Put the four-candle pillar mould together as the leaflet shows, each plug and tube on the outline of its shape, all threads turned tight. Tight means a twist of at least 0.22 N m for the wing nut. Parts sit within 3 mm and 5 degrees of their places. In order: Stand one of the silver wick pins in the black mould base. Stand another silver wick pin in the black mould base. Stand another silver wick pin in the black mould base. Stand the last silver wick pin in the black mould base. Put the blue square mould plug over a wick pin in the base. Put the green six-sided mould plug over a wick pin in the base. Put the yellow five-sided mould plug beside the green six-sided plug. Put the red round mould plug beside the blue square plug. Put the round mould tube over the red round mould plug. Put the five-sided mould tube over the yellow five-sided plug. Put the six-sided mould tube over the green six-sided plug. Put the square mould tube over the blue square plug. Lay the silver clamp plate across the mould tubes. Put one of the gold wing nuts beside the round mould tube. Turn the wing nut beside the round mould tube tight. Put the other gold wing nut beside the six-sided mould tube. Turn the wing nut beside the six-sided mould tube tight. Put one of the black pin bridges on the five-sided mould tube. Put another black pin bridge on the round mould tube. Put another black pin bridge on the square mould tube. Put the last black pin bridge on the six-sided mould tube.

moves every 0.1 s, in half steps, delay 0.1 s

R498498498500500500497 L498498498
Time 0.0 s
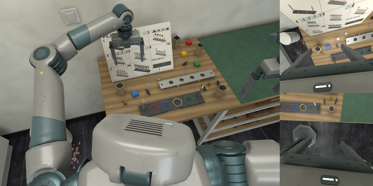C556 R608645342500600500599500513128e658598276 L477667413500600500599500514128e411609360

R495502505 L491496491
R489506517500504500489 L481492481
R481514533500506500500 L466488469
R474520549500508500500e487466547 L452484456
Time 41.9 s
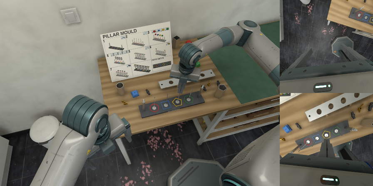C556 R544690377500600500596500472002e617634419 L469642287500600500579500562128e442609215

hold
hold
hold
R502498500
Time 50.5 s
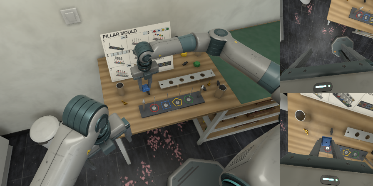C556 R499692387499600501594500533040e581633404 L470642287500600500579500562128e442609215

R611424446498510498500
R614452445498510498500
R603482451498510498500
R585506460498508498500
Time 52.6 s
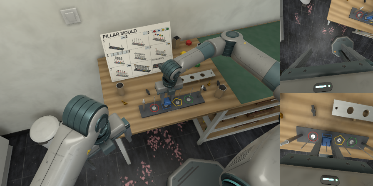C556 R527711374500600501597500524040e601645413 L469642287500600500579500562128e442609215

R504544499
R502530498
hold
R502506500
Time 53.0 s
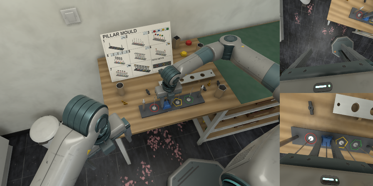C556 R527717373500600501597500524040e602649412 L469642287500600500579500562128e442609215

hold
hold
R502502500500500500515
hold
hold
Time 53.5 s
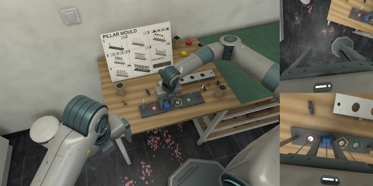C556 R527718374500600501597500524055e602649412 L469642287500600500579500562128e442609215

hold
R502488498
R502474498
R502444500
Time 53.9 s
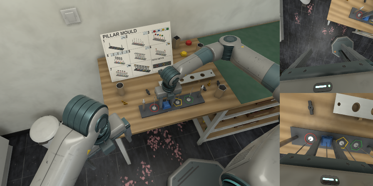C556 R527717373500600501597500524055e602649412 L469642287500600500579500562128e442609215

R504408501
R507376505
R513356510
R527364533498504500500
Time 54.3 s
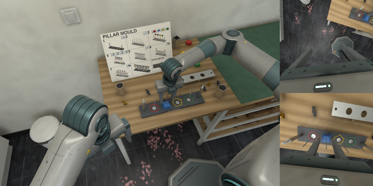C556 R527699374500600501597500524055e602638414 L469642287500600500579500562128e442609215

R553392563498508500500
R575438592498510500503
R590484611500512500500
R595518618500512500500
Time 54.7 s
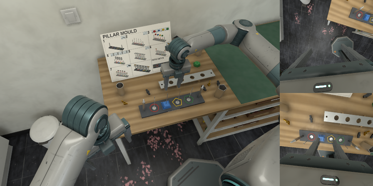C556 R535686385500600500598500520058e610631417 L469642287500600500579500562128e442609215

R597538620500514500500
R595546620500514500500
R595550620500514498500e615520503
R597550622500512498504e609518499
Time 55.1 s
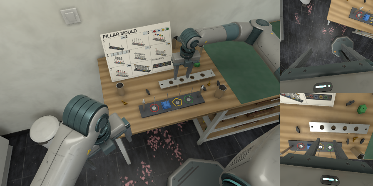C556 R550692405499600500599501513058e631634421 L470642287500600500579500562128e442609215

R597550620500512498500e600512495
R597550622502512500500e592514492
R597550620502514500500
R595548618502514500500
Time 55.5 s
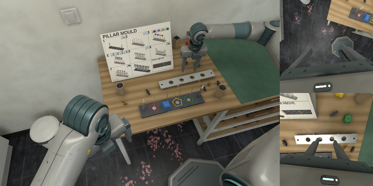C556 R565701425500600499600500506062e648637420 L470642287500600500579500562128e442609215

R592546615502512500500
R583542604502512500503
R572536588500510500500
R554528569
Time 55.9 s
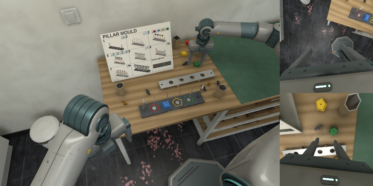C556 R581709445500600499600500498065e661640418 L470642287500600500579500562128e442608215

R537518546502504498500
R524510528
R512504514502502500500
hold
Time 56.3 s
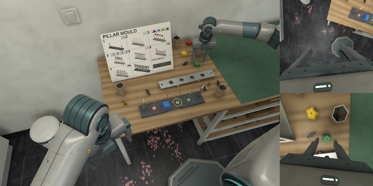C556 R586712452500600500600500496065e663640417 L470642287500600500579500562128e442608215

R502498500
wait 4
R500498498
R498498498
hold
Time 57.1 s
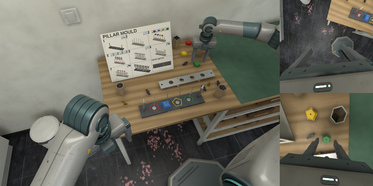C556 R586712452500600500600500496065e664641417 L470642287500600500579500562128e442608215

hold
hold
hold
R502506498
R502518500
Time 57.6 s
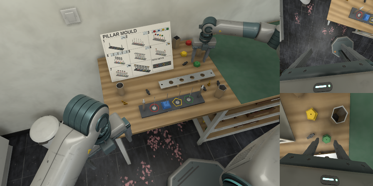C556 R585712452500600500600500496065e663641417 L470642287500600500579500562128e442608215

R502530500500500498500
R502538498
R502536498
R502526498
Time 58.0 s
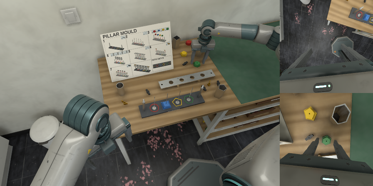C556 R586717452501600500600499496065e663642417 L470642287500600500579500562128e442608215

R502514498
hold
hold
hold
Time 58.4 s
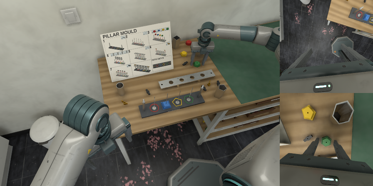C556 R586720452501600500600499496065e662644417 L470642287500600500579500562128e442608215

R500498498502500500460
R500498498502500500460
R500498498500500500460
R502498498500500500490
R500498498500500500490
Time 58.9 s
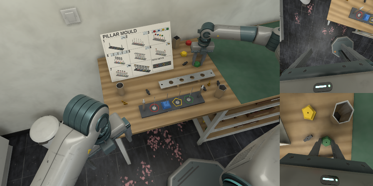C556 R586720452501600500600499496042e662644417 L470642287500600500579500562128e442608215

R500498498500500500490
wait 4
R499486492
R495472481500502500500
R486448457500504500500
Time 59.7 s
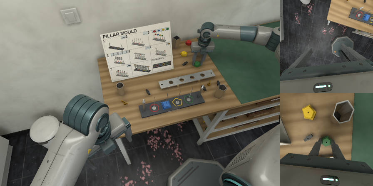C556 R585719452501600500600499496042e662644417 L470642287500600500579500562128e442608215

R476432432500508500500
R466424404500510500500
R461424385500512500500
R457426374498512500500e481476507
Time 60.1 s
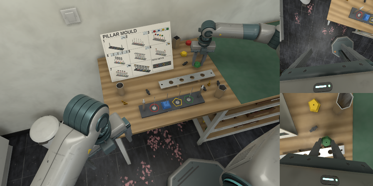C556 R580708438501600501600499490042e663640418 L470642287500600500579500562128e442608215

R455428370498512500500e470474510
R456428368498512500500e456474511
R456430368498512500500e450472512
R454430367498512500500
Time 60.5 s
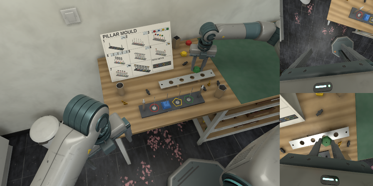C556 R573696417500600501599500483042e657635419 L470642287500600500579500562128e442608215

R454430367498512500500
R455436370498512500500
R458446376498512500500
R464464391498510500500
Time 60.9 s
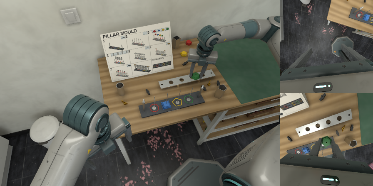C556 R566686398501600501597500478042e648632420 L470642287500600500579500562128e442608215

R470480408498508500500
R478492432498506502500
R487498453
R494500475
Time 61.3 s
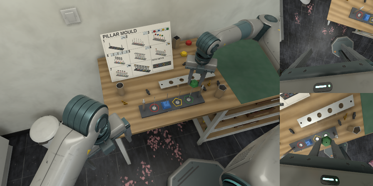C556 R561683383501600500596500473042e635629421 L469642287500600500579500562128e442608215

R498500488500502500500
hold
hold
hold
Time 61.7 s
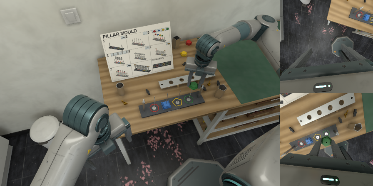C556 R560683381501600500596499472042e634630421 L470642287500600500579500562128e442608215

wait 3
R504498501
hold
hold
R504512501
R504528503500498502500
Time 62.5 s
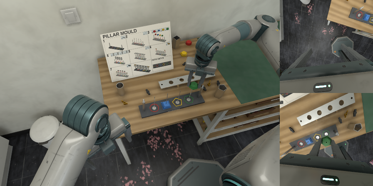C556 R561683382501600500596499472042e634630421 L470642287500600500579500562128e442608215

R504554503
R504576503e510544498
R504594501e510550498
R502600498e507556495
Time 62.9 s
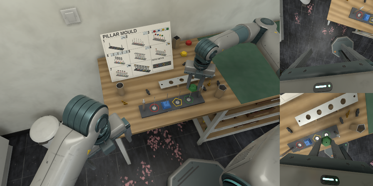C556 R561693382500600500596500473042e636636421 L470642287500600500579500562128e442608215

R502600498
R502594498
R502582498
R504564499
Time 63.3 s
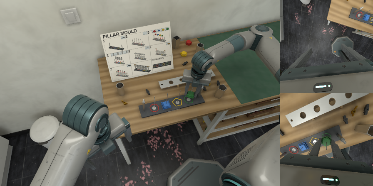C556 R561707382500600500596500473042e636643420 L469642287500600500579500562128e442608215

R502544498
R502530500
R502516500
hold
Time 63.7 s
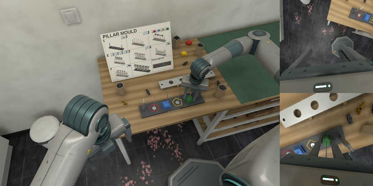C556 R561717382500600500596500473042e637649419 L470642287500600500579500562128e442608215

hold
R504500499500500500515
hold
hold
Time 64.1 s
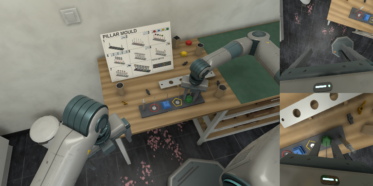C556 R561717382500600500596500473047e637649419 L469642287500600500579500562128e442608215

hold
R500496500
R500484500
R500464500
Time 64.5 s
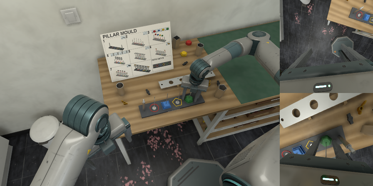C556 R561717382500600500596500473057e637649419 L470642287500600500579500562128e442608215

R502428498
R502394500
R503366505
R504358515e500414510
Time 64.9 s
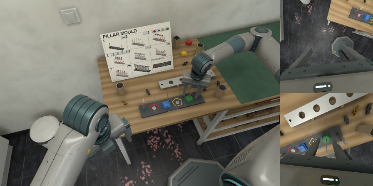C556 R561702382500600500596500473057e637641420 L470642287500600500579500562128e442608215

R506384552500502500500
R510422593500504500503
R513472625500506500500
R514508644500506500500
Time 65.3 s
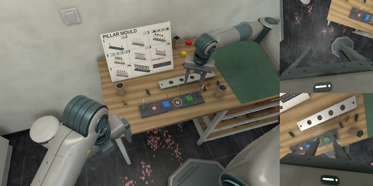C556 R561687395500600500596500471060e642632421 L469642287500600500579500562128e442609215

R515534650500506500500
R515544652500506500503
R515548652e519518497
R513548652502504500500e504512499
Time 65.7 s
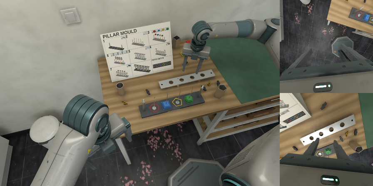C556 R563693419500600498595500468063e648635420 L470642287500600500579500562128e442609215

R513550652504506501500
R513550652504506501503
R515550652504506501500
R513550652504506501500
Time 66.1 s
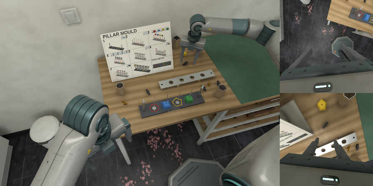C556 R565701444500600499594500465066e646637420 L470642287500600500579500562128e442609215

R514548648
R513546640504504501500
R512538619504504499500
R509532599504504499503
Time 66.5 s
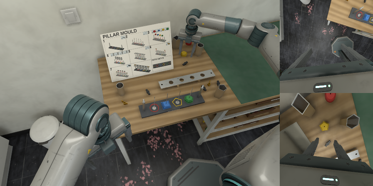C556 R566708465499600499593500463066e640639420 L470642287500600500579500562128e442609215

R507522572
R505516547
R502508525
R502504510
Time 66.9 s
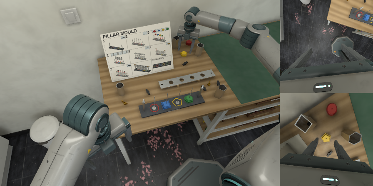C556 R567712477500600500592500461069e630640420 L470642287500600500579500562128e442609215

hold
hold
hold
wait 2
R500506498
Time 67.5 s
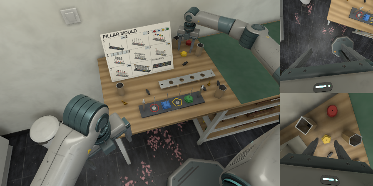C556 R567712478500600500592500462069e630640420 L470642287500600500579500562128e442609215

R498518500498502502500
R496530499
R498538500
R500534498
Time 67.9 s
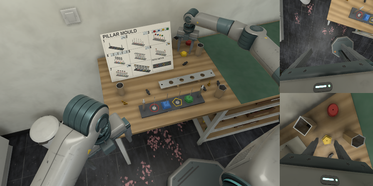C556 R566717478500600499592500461069e628642420 L470642287500600500579500562128e442609215

R502526498
hold
R502506498
hold
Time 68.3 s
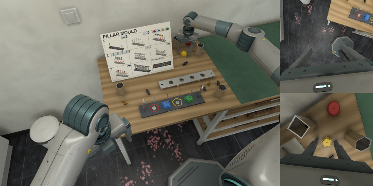C556 R567720478500600499592500461069e628644419 L470642287500600500579500562128e442609215

hold
R500498498502500500460
R500498498502500500460
R502498498500500500460
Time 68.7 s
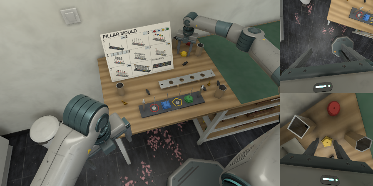C556 R566720478500600500592500461046e628644419 L470642287500600500579500562128e442609215

R502498498500500500490
R502498498500500500490
R500498498500500500490
hold
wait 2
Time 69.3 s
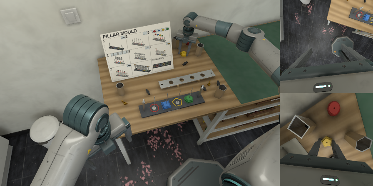C556 R566720478500600500592500461046e628644419 L470642287500600500579500562128e442609215

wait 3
R501482494
R500464488
R495432469500498500500
R490410444500494500500
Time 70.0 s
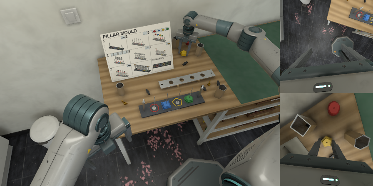C556 R566716476500600500592500461046e630642420 L470642287500600500579500562128e442609215

R483402414500492500500
R477410387498488500500
R470424366498488500500
R468438355498486500500
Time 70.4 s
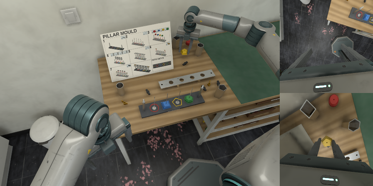C556 R562701461500600501594501466046e638636421 L470642287500600500579500562128e442609215

R466448349498486500500
R467454347496486499500
R465456345496486499500
R465456345496486499500
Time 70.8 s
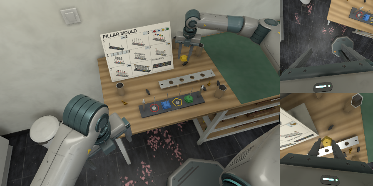C556 R556693436500600500596500474046e640634421 L470642287500600500579500562128e442609215

R465456345498486500500e467478501
R465456345498484500500e455476501
R465456345498484500500e445478500 Le499500506
R465458347498484500500
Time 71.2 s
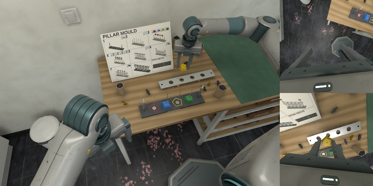C556 R551687414500600500598500481046e637631421 L470642287500600500579500562128e442609215

R466460351498486500500
R467470357498488500500
R473486374498488500500
R477502397498490500500
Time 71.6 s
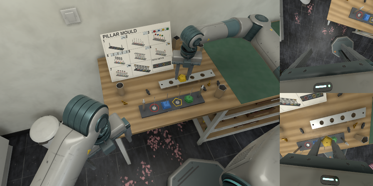C556 R546681390500600500599500489046e626628420 L470642287500600500579500562128e441609215

R485514429
R493518454
R497512477498498502500
R502506488
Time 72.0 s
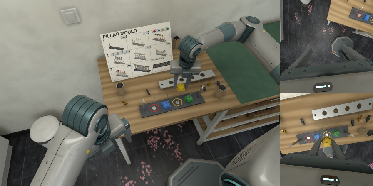C556 R543683378500600500600500492046e616629419 L469642287500600500579500562128e441609215

hold
R502500498
hold
hold
R504512501
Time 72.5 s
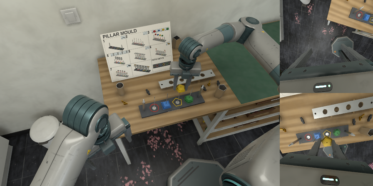C556 R543684378500600499600500493046e616630419 L469642287500600500579500562128e441609215

R504528501502498500500
R504554499
R504574499
R502592498
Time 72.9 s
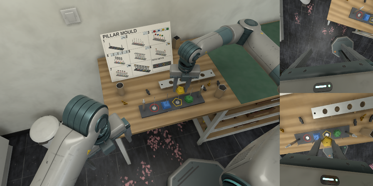C556 R543691378500600500600500494046e617634419 L469642287500600500579500562128e441609215

R504600501
R504600501
R504596499
R502580498
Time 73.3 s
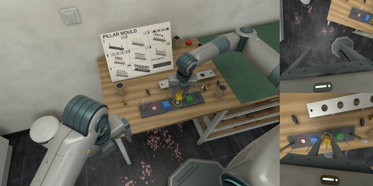C556 R543706378500600500600500494046e618642418 L469642287500600500579500562128e441609215

R502564498e501532494
R502544498
R502530498
hold
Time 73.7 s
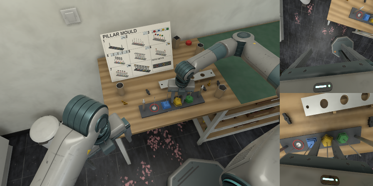C556 R543717378500600500600500494046e618649417 L469642287500600500579500562128e441609215

R502506500
hold
hold
R502500500500500500515
hold
